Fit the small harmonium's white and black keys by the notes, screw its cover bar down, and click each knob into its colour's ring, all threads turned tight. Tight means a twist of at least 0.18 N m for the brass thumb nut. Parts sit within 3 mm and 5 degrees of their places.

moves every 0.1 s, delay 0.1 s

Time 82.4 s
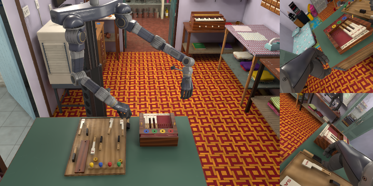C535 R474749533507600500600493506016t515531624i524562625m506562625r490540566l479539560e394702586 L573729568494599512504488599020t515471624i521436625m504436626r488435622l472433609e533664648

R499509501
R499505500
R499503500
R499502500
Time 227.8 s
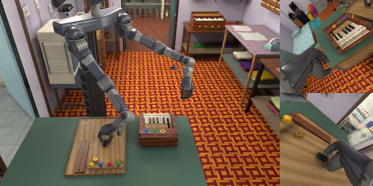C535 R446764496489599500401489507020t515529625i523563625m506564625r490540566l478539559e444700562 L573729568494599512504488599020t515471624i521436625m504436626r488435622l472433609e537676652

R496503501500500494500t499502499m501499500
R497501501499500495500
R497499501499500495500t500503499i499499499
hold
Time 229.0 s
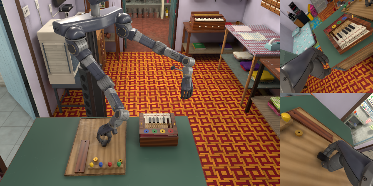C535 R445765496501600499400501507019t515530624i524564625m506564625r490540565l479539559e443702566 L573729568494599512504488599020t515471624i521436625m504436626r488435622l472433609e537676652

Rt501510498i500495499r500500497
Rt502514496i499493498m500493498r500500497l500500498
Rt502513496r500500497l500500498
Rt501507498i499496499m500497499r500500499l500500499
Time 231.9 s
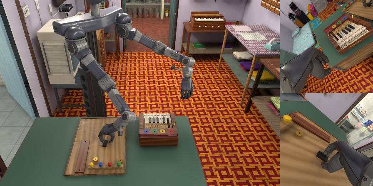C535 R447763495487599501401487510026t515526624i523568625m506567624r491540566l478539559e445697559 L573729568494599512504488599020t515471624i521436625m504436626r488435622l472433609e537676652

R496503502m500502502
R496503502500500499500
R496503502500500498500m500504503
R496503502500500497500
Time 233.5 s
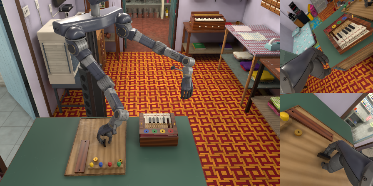C535 R445765496503600499401503510027t515526624i523567625m506568625r491540566l478539559e443702566 L573729568494599512504488599020t515471624i521436625m504436626r488435622l472433609e537676652

R498498501500493504500t501510498i500496499m500495498r499501500l501500499
R497497501500491506500t503523493i499489497m499489496r500501498l501500498
R497497501500491506500t504534485i498483494m499483493r500500497l501500497
R498497501500493504500t499492502i500503501m500503502r500500501l500500501
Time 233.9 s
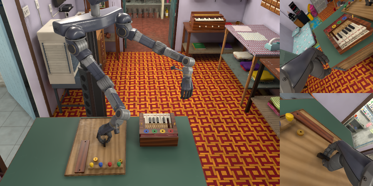C535 R445764496497600500400497500008t516539621i523561624m506561623r490540564l479539558e442703567 L573729568494599512504488599020t515471624i521436625m504436626r488435622l472433609e537676652

R498497501500495503500t498486504i501505502m501506503
Rt498485504i501505502m501506502
R499498500t500493502i500502501m500503501
R499497500t501500500m500500499
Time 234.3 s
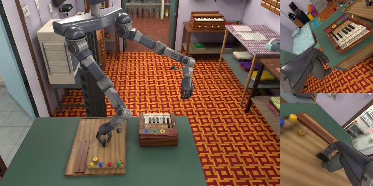C535 R444763496493600500400493494025t514526625i524566626m507566626r490540566l479539559e441704569 L573729568494599512504488599020t515471624i521436625m504436626r488435622l472433609e537676652

Rt501503499
Rm500499500
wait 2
Rt500504500i500494500m500495500
Rm500494500
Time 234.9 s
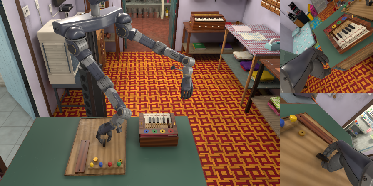C535 R444763496493600500400493494022t515528624i523566626m506565626r490540566l479539559e441704569 L573729568494599512504488599020t515471624i521436625m504436626r488435622l472433609e537676652

Rt500504500i500493499m500494499
Rt500504500i500493499m500494499
Rt499504500i500494500m500495500
Rt499502500i500495500m500496500
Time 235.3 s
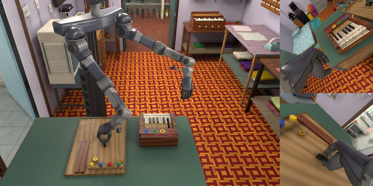C535 R444763496493600500400493494009t515533624i524557625m506558625r490540566l479539559e441704569 L573729568494599512504488599020t515471624i521436625m504436626r488435622l472433609e537676652

Rt500503499i500499499m500500499
Rt501509497i499498498m500498498r500500498l500500498
Rt502514495i499496497m499496497r500500497
Rr500500497l501500497
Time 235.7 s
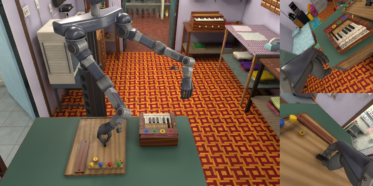C535 R444763496493600500400493494008t515534624i524557625m507557625r490540565l479539558e441704569 L573729568494599512504488599020t515471624i521436625m504436626r488435622l472433609e537676652

R499498501i499493498m499494498r500500497
R499497501t501511497m500494498r500500497l501501498
R499493501r500500497l500500498
R499486501r500500497l500500498
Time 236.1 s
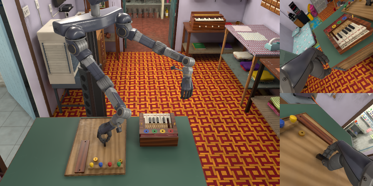C535 R444762496493600500400493494007t515535624i524556625m506557625r490540561l479540555e441704569 L573729568494599512504488599020t515471624i521436625m504436626r488435622l472433609e537676652

R502478501500497500500
R508471503500492500500t501512496r500501497l500501498
R517470507500485500500
R527475512500476500500
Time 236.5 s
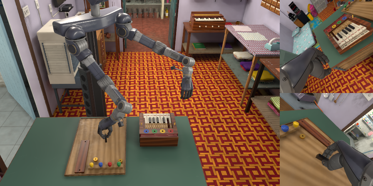C535 R447752497493600499401493485007t515535624i524556625m506557625r490541558l479540553e442704571 L573729568494599512504488599020t515471624i521436625m504436626r488435622l472433609e537676652

R533480514500469500500r499501499l500501498e496507523
R535482514500467500500
R536483513500467500500
R536483513500468500500r500502499
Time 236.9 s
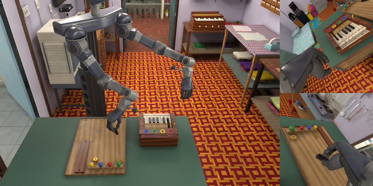C535 R462743502494600496418493443007t515535624i524556625m506557625r490542557l478541551e440707580 L573729568494599512504488599020t515471624i521436625m504436626r488435622l472433609e537676652

R536484513500468500500
R536485513500467499500
R535487513500467499500
R535489513500467499500
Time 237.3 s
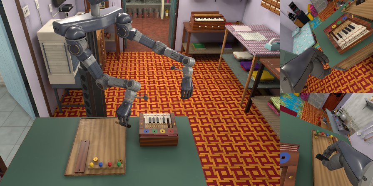C535 R481735507497600494462493408007t515535624i524556625m506557625r490543556l478542551e436710586 L573729568494599512504488599020t515471624i521436625m504436626r488435622l472433609e537676652

R535492514500468500500
R535494513500468500500
R535495513500467499500
R535497513500467499500
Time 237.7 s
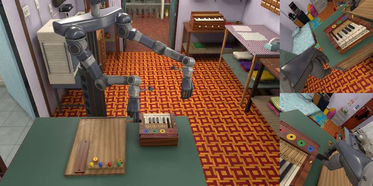C535 R496733512500600493504493400007t515535624i524556625m506557625r490543556l478542551e434711586 L573729568494599512504488599020t515471624i521436625m504436626r488435622l472433609e537676652

R535499512500468499500
R535500512500468499500
R535500512500467500500
R536499512500467500500e513492492
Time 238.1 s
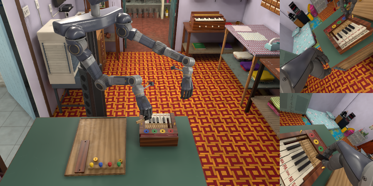C535 R512733518503600494551493415007t515535624i524556625m506557625r490543556l478542551e435711585 L573729568494599512504488599020t515471624i521436625m504436626r488435622l472433609e537676652

R536499512501467499500e516489491
R535499512501467499500
R535500512501468499500
R535500512500468499500
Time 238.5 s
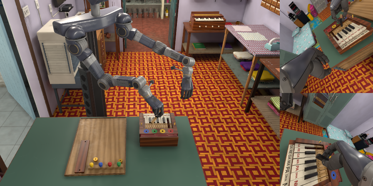C535 R531733523506600497589493455007t515535624i524556625m506557625r490543556l478542551e443705578 L573729568494599512504488599020t515471624i521436625m504436626r488435622l472433609e537676652

R533501511500469499500
R528504509501473500500
R520509507501481500500
R511514504500489499500
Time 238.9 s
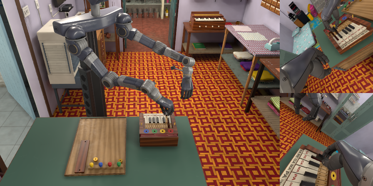C535 R543734527506600499599494491007t515535624i524556625m506557625r490543556l478542551e450698571 L573729568494599512504488599020t515471624i521436625m504436626r488435622l472433609e537676652

R503517502500495499500
R500516501501498500500
R498511500
R498504500
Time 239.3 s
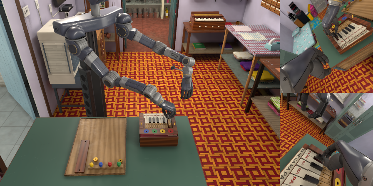C535 R545741528506600500600494498007t515535624i524556625m506557625r490543556l478542551e452695568 L573729568494599512504488599020t515471624i521436625m504436626r488435622l472433609e537676652

hold
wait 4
R498499500
Rt502512496i498493497
hold
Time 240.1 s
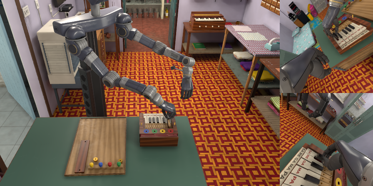C535 R545742528506600500600494498007t515535624i524556625m506557625r490543556l478542551e451695568 L573729568494599512504488599020t515471624i521436625m504436626r488435622l472433609e537676652

hold
hold
hold
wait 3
R499500500498501500500
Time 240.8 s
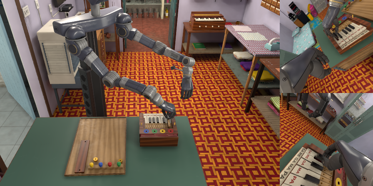C535 R545742528506600500600494498007t516535624i523556625m506557625r490543556l478542551e451695568 L573729568494599512504488599020t515471624i521436625m504436626r488435622l472433609e537676652

R499501501497501500500
R499502501
R499502500498501500500
R498502500
